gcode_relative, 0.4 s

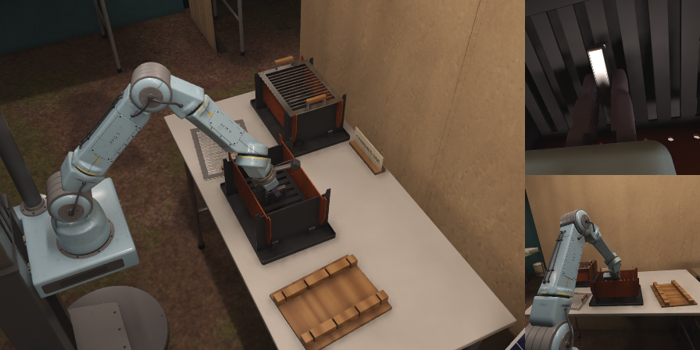R 617 -135 97, 37 0 -93, 0 -100 0, 12. Base. Camera 161 -1140 1300, 27 65 -72, 91 -40 -2

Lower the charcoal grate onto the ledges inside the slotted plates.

G91 G1 X0.3 Y-0.1 Z-2.9 A0.0 B0.0 C0.0 S37.8
